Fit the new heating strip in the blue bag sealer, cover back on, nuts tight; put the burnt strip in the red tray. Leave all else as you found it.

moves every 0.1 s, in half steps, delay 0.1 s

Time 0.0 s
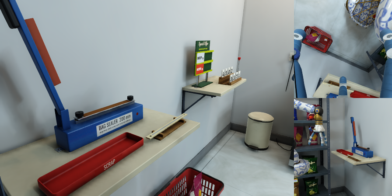C517 R635528400500600500435500424142t500418647i571541647m429541647e656450323

hold
R500498500500502500500t500506500i495497500m505497500
R500496500500508500500t500512500i490494500m510494500
R500494500500508500500t500511500i490494500m510494500
Rt500509499i491495499m509495499
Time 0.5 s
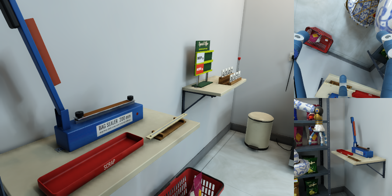C517 R635527400500600500432500426127t500429647i562536647m438536647e656450322

Rt500506500i491495500m509495500
Rt500505500i490495500m510495500
Rt500506500i490494500m510494500
Rt500507500i490494500m510494500 B501500500
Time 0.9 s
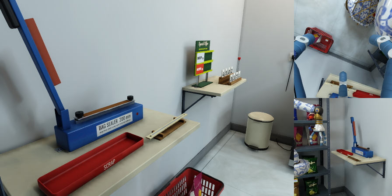C517 R635527400500600500432500427105t500436647i551530647m449530647e656450322

Rt500508500i490494500m510494500 B505501500
Rt500508500i490494500m510494500 B511501500
Rt500508500i490494500m510494500 B518502500
Rt500508500i490494500m510494500 B524503500
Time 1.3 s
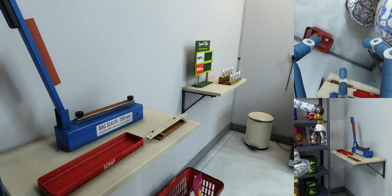C517 R631527402500600500432500426081t500446647i539523647m461523647e652450325

Rt500509500i489494500m511494500 B530504500
Rt500510500i489494500m511494500 B535505501
Rt500512500i495497500m505497500 B540505501
Rt500512500i495497500m505497500 B544506500
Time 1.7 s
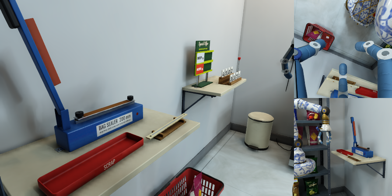C517 R618527410500600500432500426055t500458647i528516647m472516647e639450333

Rt500512500 B546506500
Rt500502499i494497498m506497498 B548506500
Rt500501500i499499500m501499500 B550506500
Rt500502500i499500500m501500500 B550506500
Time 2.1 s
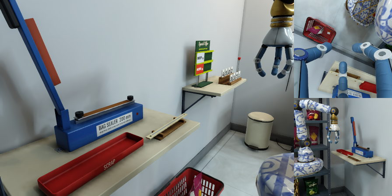C517 R600527422500600500432500426044t500466646i524514646m476514646e622450344

Rt500509499i493496498m507496498 B549507501
Rt500501500i501500500m499500500 B547506501
Rt500502500 B544506500
B541505500
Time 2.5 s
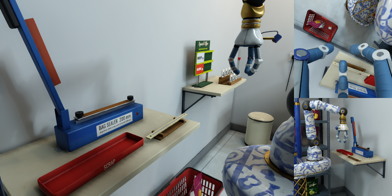C517 R581527434500600500432500426040t500470646i524513646m476513646e604450355

B537505500
B532504501
B526503500
B520503500
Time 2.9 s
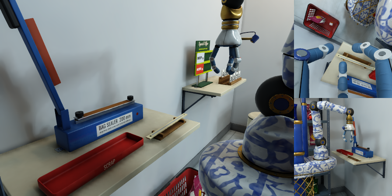C517 R570527440500600500433500426042t500471646i525514646m475514646e592450363

B515502500
B508501500
hold
hold
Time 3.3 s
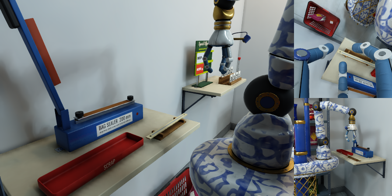C517 R567527443500600500432500426042t500471646i525514646m475514646e588450365

hold
hold
R488502501500516500500
R474504503500536500500
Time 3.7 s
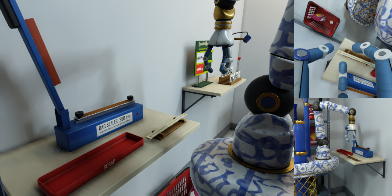C517 R565527443500600500426500432042t500471646i525514646m475514646e588450365

R459508507500558500500
R447512508500574500500
R440514509500584500500
R437514507499588502500
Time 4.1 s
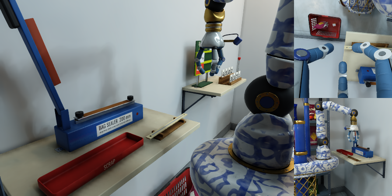C517 R556529444500600500403501474042t500471646i525514646m475514646e581449369

R437512507499590502500
R438512508502590501500
R438514508502590501500
R438512508499592502500
